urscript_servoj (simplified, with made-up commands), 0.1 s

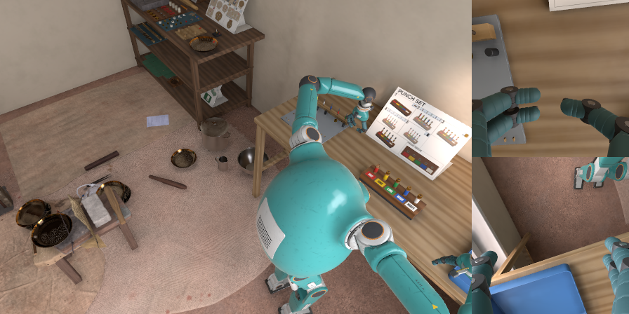R joints 121 120 -97 131 -71 93 124, 277 -403 239, 0 0 -100, 0 100 0, 126, tips 0 -75 146, 12 74 147, -12 74 147. L joints 81 86 -77 91 -84 77 -57, 483 440 108, 4 4 -100, 16 -99 -3, 21, tips 0 20 129, 12 -19 131, -12 -19 130. Torso joints 471. Base. Camera -531 -545 1306, 22 63 -75, 95 -32 0
right: servoj([2.1064, 2.0995, -1.6932, 2.2944, -1.2338, 1.6199, 2.1723])
right: rq_move(0)
right: set_thumb([0.000, -0.075, 0.146])
right: set_index([0.012, 0.074, 0.147])
right: set_middle([-0.012, 0.074, 0.147])
left: servoj([1.4180, 1.4957, -1.3463, 1.5893, -1.4744, 1.3376, -0.9962])
left: rq_move(212)
left: set_thumb([0.000, 0.020, 0.129])
left: set_index([0.012, -0.019, 0.131])
left: set_middle([-0.012, -0.019, 0.130])
set_torso([0.471])
set_base([0.000, 0.000, 0.0000])

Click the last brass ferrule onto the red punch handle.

right: servoj([2.1054, 2.0977, -1.6941, 2.2938, -1.2345, 1.6196, 2.1728])
left: servoj([1.3827, 1.5174, -1.3575, 1.4250, -1.4075, 1.3144, -1.0511])
left: set_index([0.012, -0.019, 0.130])
